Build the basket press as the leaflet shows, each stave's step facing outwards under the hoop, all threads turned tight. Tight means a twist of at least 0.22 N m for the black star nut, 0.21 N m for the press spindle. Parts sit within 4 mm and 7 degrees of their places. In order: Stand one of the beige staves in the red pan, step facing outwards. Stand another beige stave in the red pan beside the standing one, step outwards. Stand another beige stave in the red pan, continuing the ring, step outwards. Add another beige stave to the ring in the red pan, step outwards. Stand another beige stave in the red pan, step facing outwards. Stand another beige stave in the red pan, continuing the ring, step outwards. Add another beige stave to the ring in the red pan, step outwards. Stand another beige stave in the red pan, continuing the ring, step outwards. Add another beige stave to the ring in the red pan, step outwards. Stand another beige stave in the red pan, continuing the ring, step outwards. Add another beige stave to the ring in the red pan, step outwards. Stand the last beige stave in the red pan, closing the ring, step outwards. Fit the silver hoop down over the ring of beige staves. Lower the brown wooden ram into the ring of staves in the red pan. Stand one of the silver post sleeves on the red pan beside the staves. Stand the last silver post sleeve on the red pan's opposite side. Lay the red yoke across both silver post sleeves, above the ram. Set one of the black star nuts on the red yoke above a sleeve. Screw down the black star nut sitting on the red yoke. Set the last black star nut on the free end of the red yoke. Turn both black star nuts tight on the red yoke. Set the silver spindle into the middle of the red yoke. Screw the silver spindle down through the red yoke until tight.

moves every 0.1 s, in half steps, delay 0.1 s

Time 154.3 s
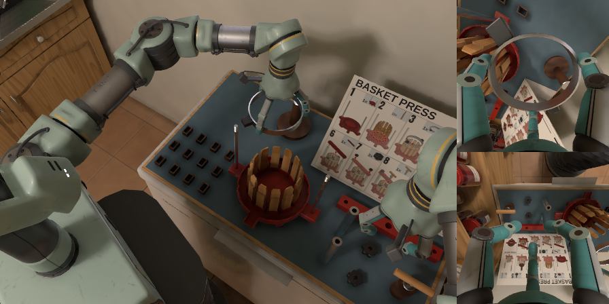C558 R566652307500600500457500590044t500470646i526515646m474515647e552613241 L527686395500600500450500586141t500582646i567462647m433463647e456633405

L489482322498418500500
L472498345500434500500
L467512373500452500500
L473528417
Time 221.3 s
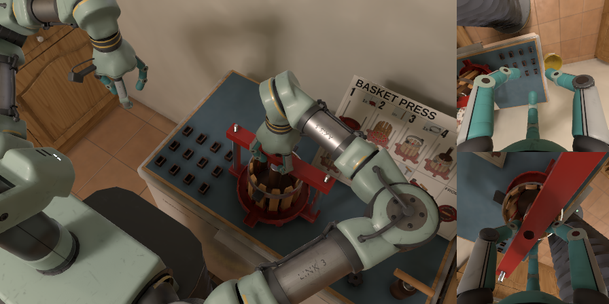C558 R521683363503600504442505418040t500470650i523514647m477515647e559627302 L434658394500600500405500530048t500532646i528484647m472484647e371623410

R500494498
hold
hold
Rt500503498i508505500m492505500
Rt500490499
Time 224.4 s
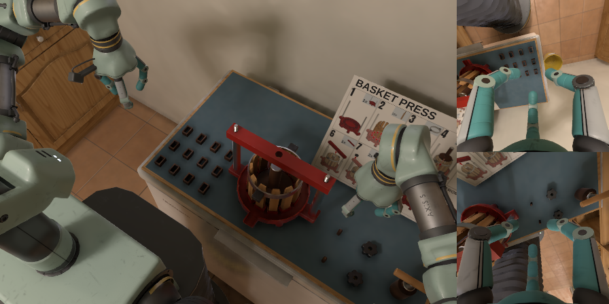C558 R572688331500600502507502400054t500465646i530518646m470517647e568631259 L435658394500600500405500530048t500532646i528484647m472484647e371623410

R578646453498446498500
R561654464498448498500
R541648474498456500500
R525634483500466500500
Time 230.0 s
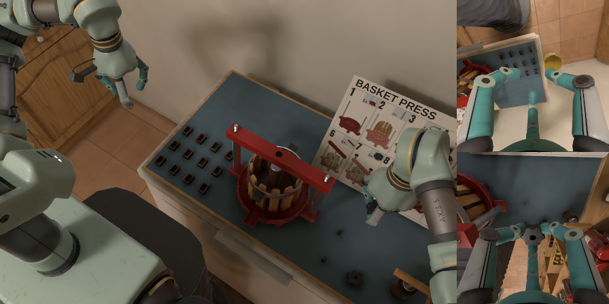C558 R572681332500600501545501411026t500479645i518511645m482510646e567626261 L435658394499600500405500530048t500532646i528484647m472484647e371623410

R363410581500494500500
R355428585500494500500
R351440590e458446618
R349448592500496500500
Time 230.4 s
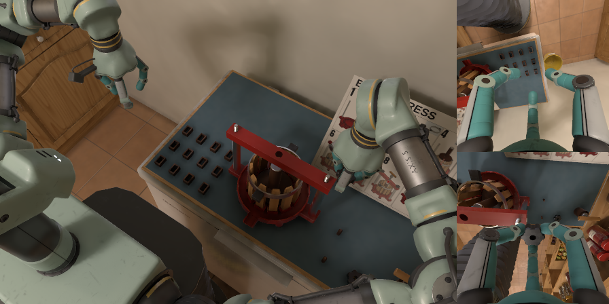C558 R553666344500600500548500412026t500479645i518511645m482510646e563616275 L435658394500600500405500530048t500532646i528484647m472484647e371623410

R345458594500494500500
R345468594
R343484596500494500500
R345498596502494502500
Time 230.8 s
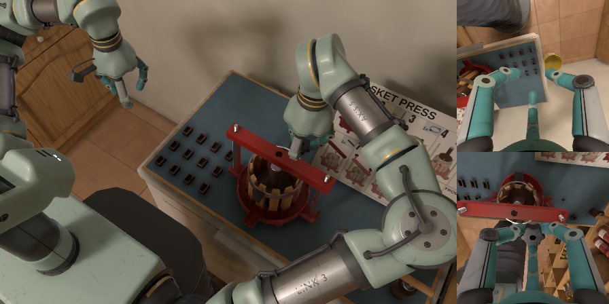C558 R530659359501600500550499414026t500479645i518511645m482510646e555609294 L435658394500600500405500530048t500532646i528484647m472484647e371623410

R353514592
R365526583502496502500
R390530568
R422528549
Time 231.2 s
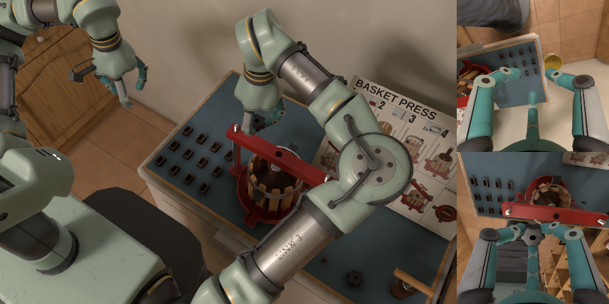C558 R507660374500600500553500415026t500479645i518511645m482510646e544608314 L434658394500600500405500530048t500532646i528484647m472484647e371623410

R451522530
hold
hold
hold
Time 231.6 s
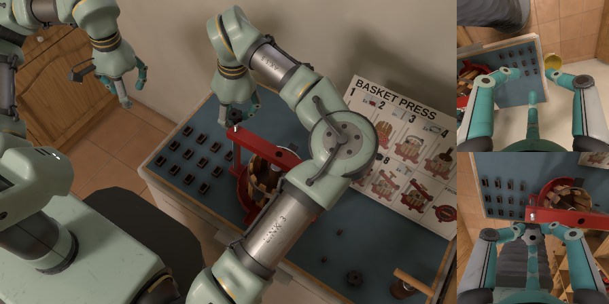C558 R497664381500600500553500415026t500479645i518511645m482510646e537610323 L434658394500600499405500530048t500532646i528484647m472484647e371623410

hold
hold
hold
hold
R502498494
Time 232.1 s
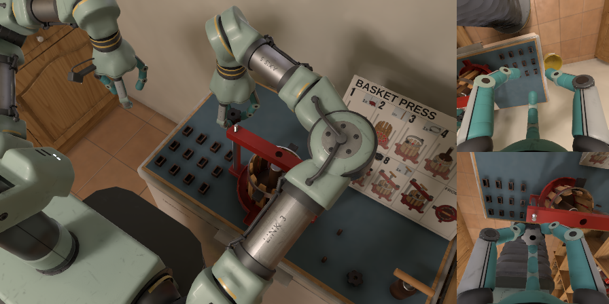C558 R496664381500600501553500415026t500479645i518511645m482510646e537610323 L434658394500600499405500530048t500532646i528484647m472484647e371623410

R504498492
hold
hold
R502498496
hold
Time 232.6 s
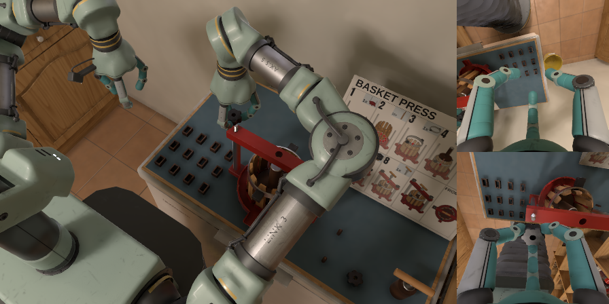C558 R497664381500600501553500415026t500479645i518511645m482510646e537610323 L434658394500600499405500530048t500532646i528484647m472484647e371623410

hold
R500500498
R502504498
R502508500
R504510502
R504510502
R504510502
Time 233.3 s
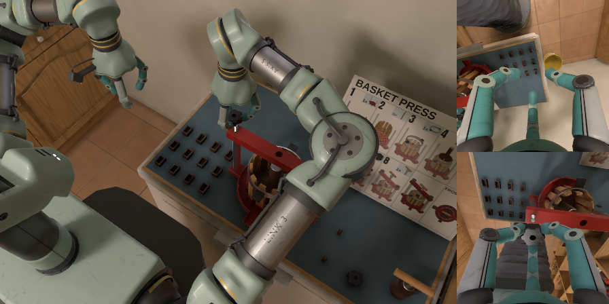C558 R497666381500600500553500415026t500479645i518511645m482510646e538611323 L434658394500600499405500530048t500532646i528484647m472484647e371623410

R504510502
R504510502i476487486m525485484
R502512502
R502512500
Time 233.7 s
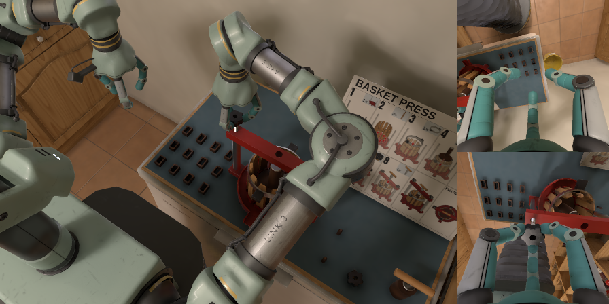C558 R498668382500600500553500415026t500479645i518511645m482510646e538612324 L434658394500600499405500530048t500532646i528484647m472484647e371623410

R502512498
R502512496
R502512496
R500512496
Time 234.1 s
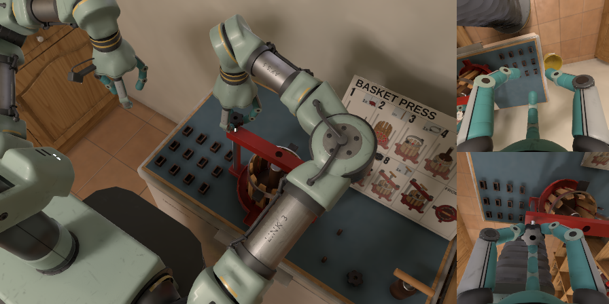C558 R498670382500600500553500415026t500479645i518511645m482510646e538614324 L434658394500600499405500530048t500532646i528484647m472484647e371623410

R500512496
R500514496
R500514496
R500514496
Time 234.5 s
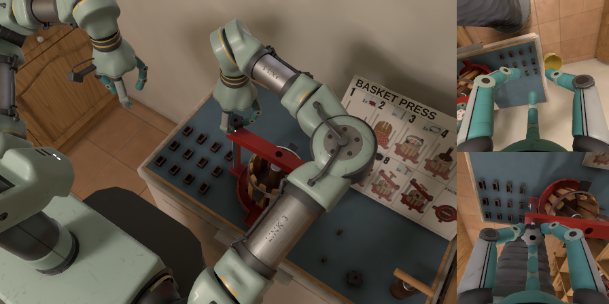C558 R498673382500600501553500415026t500479645i518511645m482510646e539616324 L434658394500600499405500530048t500532646i528484647m472484647e371623410

R500512496
R500512496
R500510496
hold
